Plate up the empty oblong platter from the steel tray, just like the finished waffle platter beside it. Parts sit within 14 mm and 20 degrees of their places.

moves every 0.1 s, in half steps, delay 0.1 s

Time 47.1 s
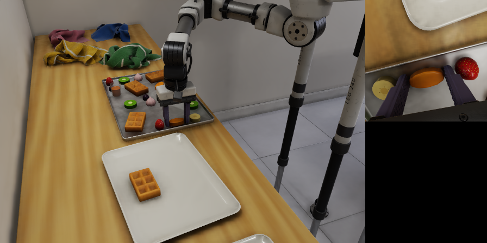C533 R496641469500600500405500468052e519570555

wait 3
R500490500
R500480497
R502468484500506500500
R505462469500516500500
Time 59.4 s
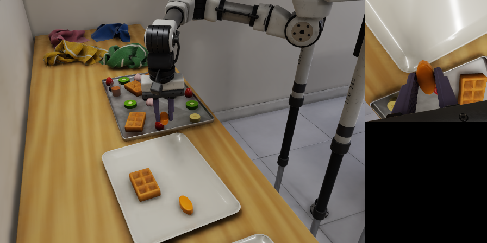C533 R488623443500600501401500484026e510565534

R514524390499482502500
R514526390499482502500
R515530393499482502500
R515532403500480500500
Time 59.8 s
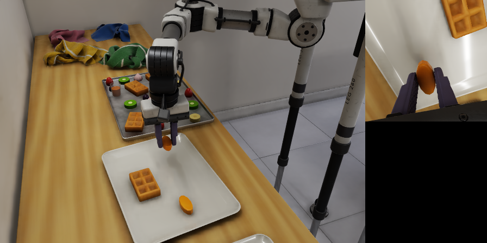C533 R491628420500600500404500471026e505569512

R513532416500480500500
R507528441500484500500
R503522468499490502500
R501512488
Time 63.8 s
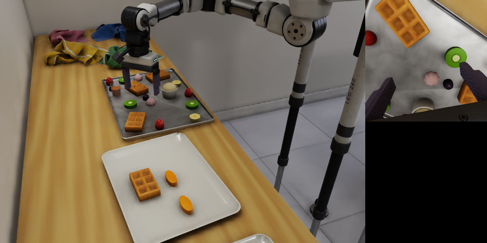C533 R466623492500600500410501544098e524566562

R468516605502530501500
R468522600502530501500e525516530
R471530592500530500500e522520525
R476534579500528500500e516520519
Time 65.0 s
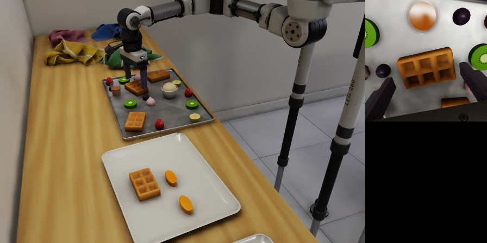C533 R456633525500600500435500576098e534572573

R496516499
R498526499
R500530500500500500497
R501524498
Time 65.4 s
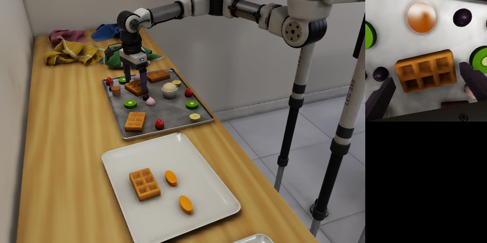C533 R456636525500600500435500576098e533573573

R500514500500500500496
hold
R500502500500500500497
hold
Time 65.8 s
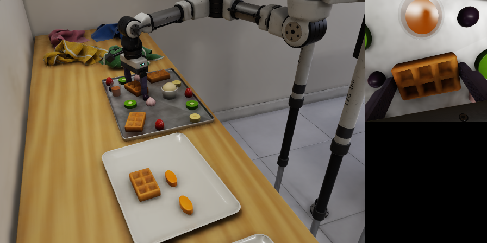C533 R456639525500600500435500576094e533575573

R500500500500500500497
hold
R500498500500500500497
hold
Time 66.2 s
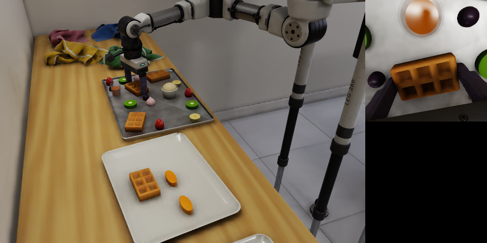C533 R456640525500600500435500576088e533575573

hold
R500500500500500500497
hold
hold
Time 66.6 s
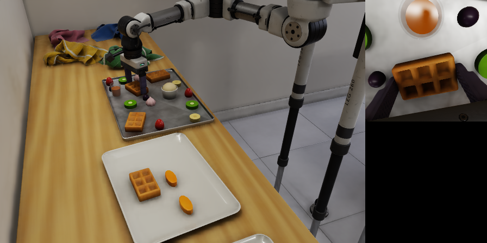C533 R456639525500600500435500576084e533575573

R500500500500500500497
hold
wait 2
R500502500500500500497
R500502500500500500496
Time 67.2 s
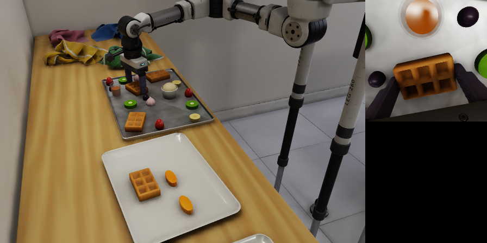C533 R456639525500600500435500576081e533575573

R500502500500500500490
hold
hold
hold
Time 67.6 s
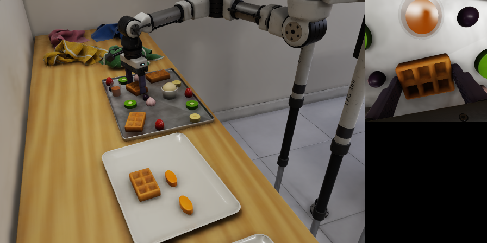C533 R456639525500600500435500576073e533575573

hold
hold
R500500500500500500496
R500500500500500500509
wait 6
R500488500500500500509
R498472499500500500509
R501444491500502500509
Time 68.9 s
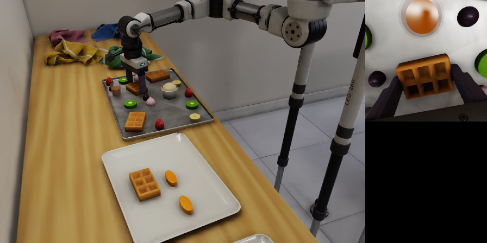C533 R456639525500600500435500576072e533574573

R505426479500504500509
R511420449500504500509
R517430421500504500509
R522444400500504500509
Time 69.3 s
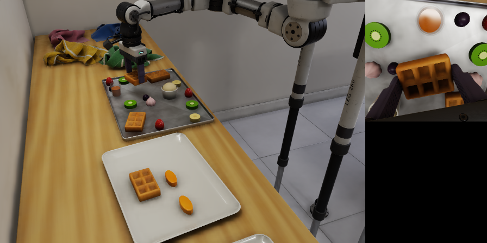C533 R457623518500600500437500578073e531565570

R523460391500506500509
R525472388500506500509
R525480388498506499509
R525486385498504499509
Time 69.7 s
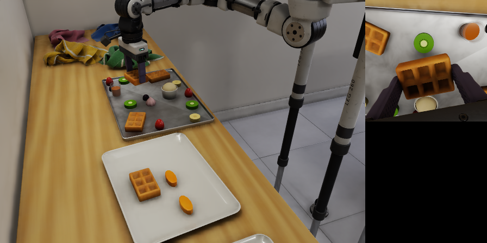C533 R462616499500600500440500580073e526561563

R525492385500504500509
R526496384500506500500
R525498385500506500509
R525500385500506500500
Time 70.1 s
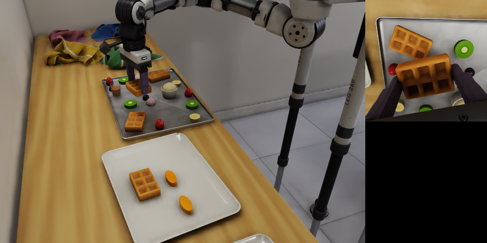C533 R467614475500600500443500582074e518559550

R525504385499506502509
R526508384
R526508384498504499509
R526510384500506500500e477514408
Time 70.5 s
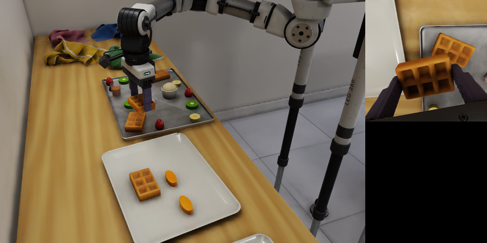C533 R472615451500600500446500584074e511558533

R526512386500506500509e483514407
R526516386499506502500
R524516387499506502509
R525518385
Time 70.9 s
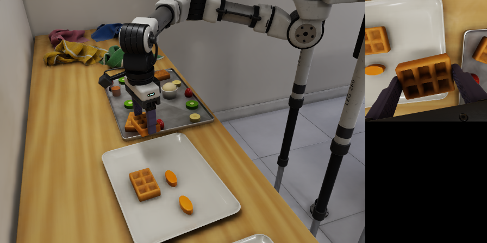C533 R478618425500600500450500587074e507561508

R526520386500504500500
R525524388500506500509
R525528388500506500500
R524532390499506502500
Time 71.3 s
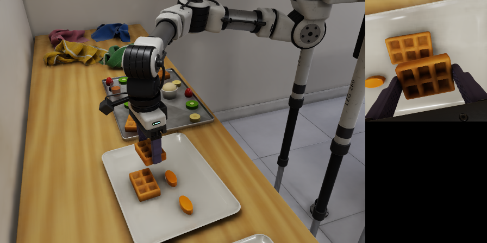C533 R483622401501600501453500588074e509565485

R525534392499504502509
R522538403499504502500
R519542418499506502500
R511538446499504502509
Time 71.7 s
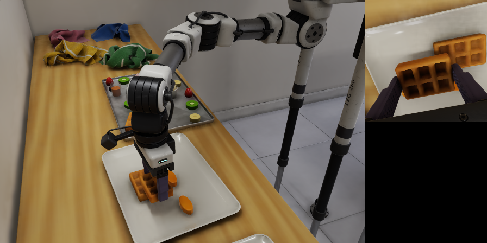C533 R487628382500600501456500590074e514569468

R504528473499502502500
R500516493500502500500
hold
R500500500500500500509
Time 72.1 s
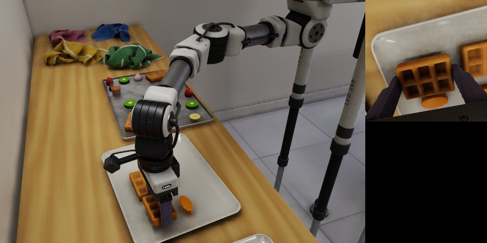C533 R489634374500600500458500591074e518573460

hold
R498500499
R497512498
R497526498
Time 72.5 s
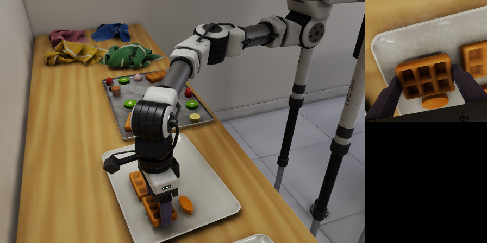C533 R488635374500600500458500591074e519573459

R498526499500500500509
R501516498500500500518
hold
R500502500
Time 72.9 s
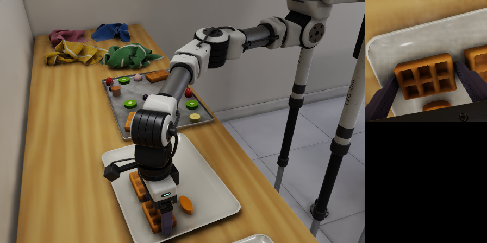C533 R488639374500600500458500591092e519575459

hold
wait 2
R500486500
R500470500
R499442502500502500500
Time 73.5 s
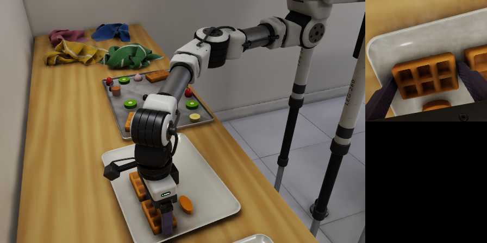C533 R488637374500600500458500591092e519575459

R497426510500506500500
R488430545500512500500
R476452583498514499500
R467474609498514499500
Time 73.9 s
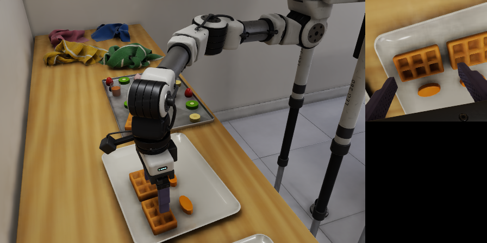C533 R487624380500600500463500593092e517568463

R467488616500514500505
R470498616500516500500
R468502615501516498500
R467504616501516498500
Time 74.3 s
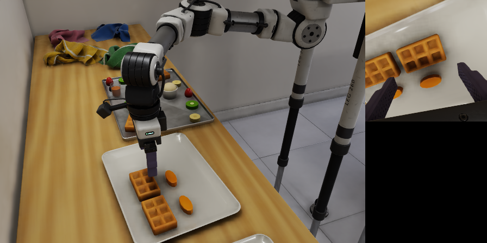C533 R480622403499600499473500596092e508563487

R468506615501514498500
R468508615500514500500
R468510615500516500500
R468514615500516500500
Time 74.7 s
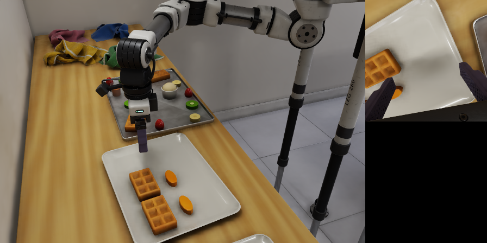C533 R473624430499600499485500599097e507562515

R469516613501514498500
R469520613501514498500e515512589
R469522610501514498500e519514584
R472524602500516500500e518512572
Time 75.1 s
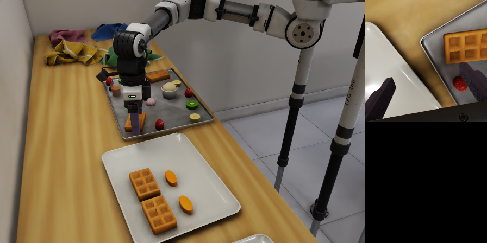C533 R467627450500600500494500600097e509563529

R475524588500516500500e519508560
R484524560500512500500e513514541
R490522535500508500500e507512522
R495514514
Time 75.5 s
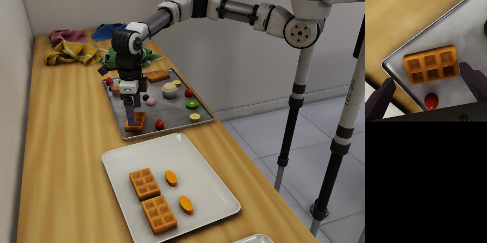C533 R463632466500600499504501600097e513565542

hold
hold
R500508500
R499516502
R499528502503498500500
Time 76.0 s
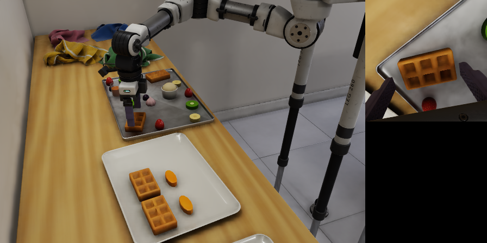C533 R463634467500600499505501600097e513567543

R500532500502498501497
R501526498500498500500
R502514501
hold
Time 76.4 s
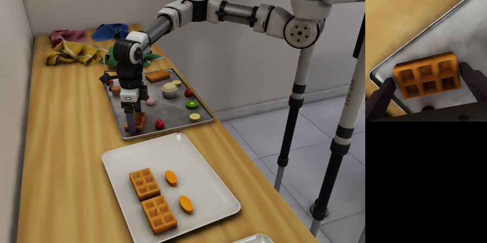C533 R463639467500600500504500600097e512569542

R500500500500500500497
hold
R500500500500500500497
hold
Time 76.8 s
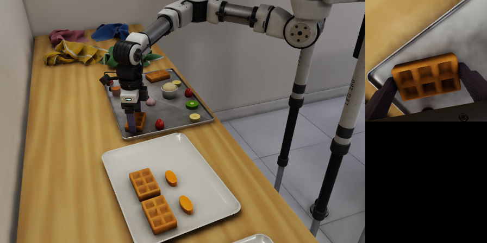C533 R463640468500600500504500600091e512569542

R500500500500500500497
hold
hold
R500500500500500500497
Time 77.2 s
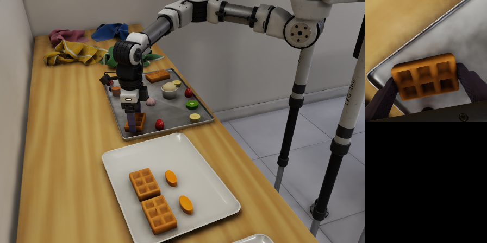C533 R463640468500600500504500600086e512569542

hold
hold
R500500500500500500497
hold
hold
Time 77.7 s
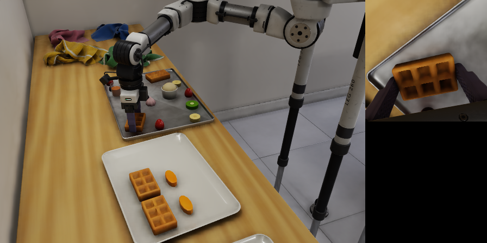C533 R463640468500600500504500600082e512569542

hold
R500500500500500500497
R500500500500500500496
hold
hold
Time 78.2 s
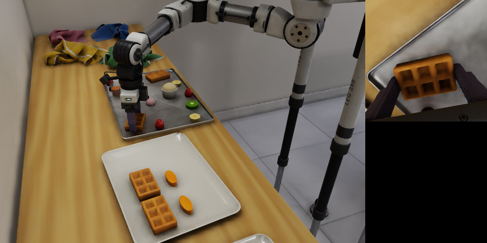C533 R463640468500600500504500600079e513569543

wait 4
R500490497500506500500
R501478491500514500500
R508466469500522500500
R518462444500526500500
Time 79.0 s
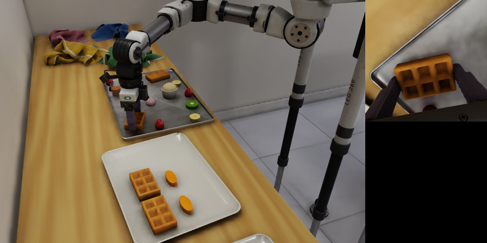C533 R463637467500600500508500600078e512568542

R523466419500530500500
R527470404500530500500
R528478398500530500500
R531482397500530500500
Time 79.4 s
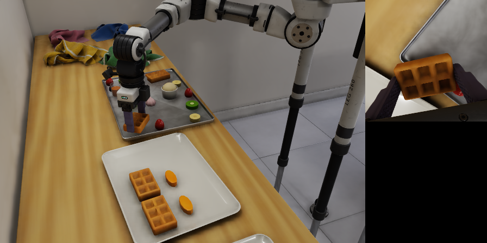C533 R467631452500600500528500596078e509564532

R531486397500530500500
R529486396500530500500
R529490396500532500500
R529492396499532502500
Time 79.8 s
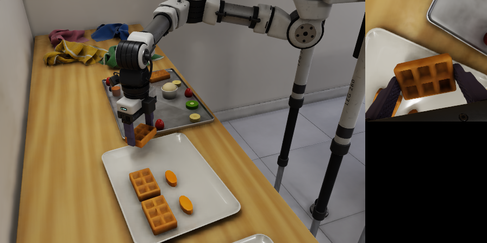C533 R473627430500600500548500588078e507562514

R529494396499530502500
R529494396500530500500
R529498396500530500500
R531500397500530500500
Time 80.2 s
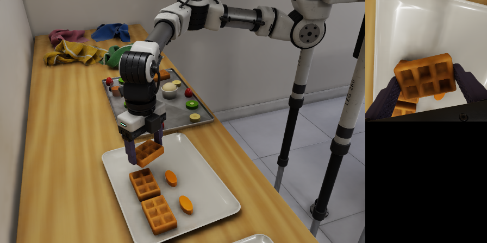C533 R479626409500600500566500575078e507562495

R531502397499530502500
R530504399499530502500
R527510406499530502500
R523514419500530500500
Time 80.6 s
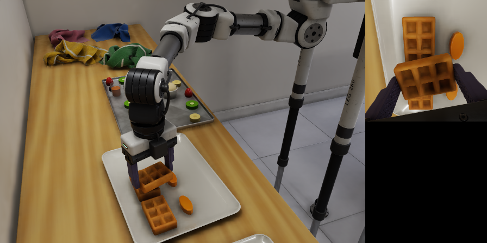C533 R485626387500600500581500559078e512564474

R516516443500524500500
R509514467499518502500
R501508488
hold
